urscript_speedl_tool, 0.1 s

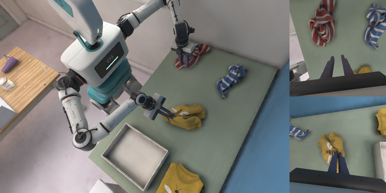R -31 902 386, 53 84 -4, -56 31 -77, 6. L 79 861 704, 7 100 -5, 80 -8 -59, 29. Base. Camera 1004, -17 85 50, 98 20 0

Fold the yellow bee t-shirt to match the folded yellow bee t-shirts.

speedl(in_tool([-0.052, 0.081, 0.015, 0.17, -0.04, 0.10]), a=5) # right
rq_move(240) # right
speedl(in_tool([0.000, 0.000, 0.000, 0.00, 0.00, 0.00]), a=5) # left
rq_move(196) # left
set_base([0.000, 0.000, 0.00])
